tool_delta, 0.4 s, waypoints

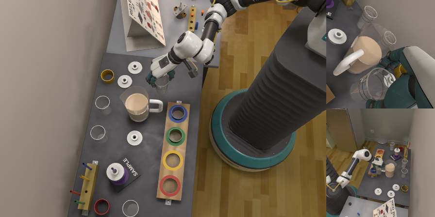R -6 1076 529, 0 100 0, -95 0 -32, 53, tips 15 13 125, 24 80 125, 7 81 126, -10 42 59, -21 41 54. Base. Camera 1275, 0 93 36, 100 0 0

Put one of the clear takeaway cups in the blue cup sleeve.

R579464507500500490485t500506500i499498500m500496499r500500500l501500500 B500500500
